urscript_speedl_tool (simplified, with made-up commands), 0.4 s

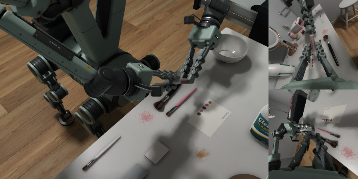R 104 584 524, 73 50 47, -30 85 -44, 16. L 160 609 567, -41 41 -82, -68 46 57, 15. Camera 700, 0 76 64, 100 0 0

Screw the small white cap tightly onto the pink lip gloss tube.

right: speedl(in_tool([0.000, -0.001, -0.011, -0.01, 0.00, 0.01]), a=5)
right: rq_move(232)
left: speedl(in_tool([-0.001, -0.001, 0.000, 0.00, 0.00, 0.00]), a=5)
left: rq_move(254)
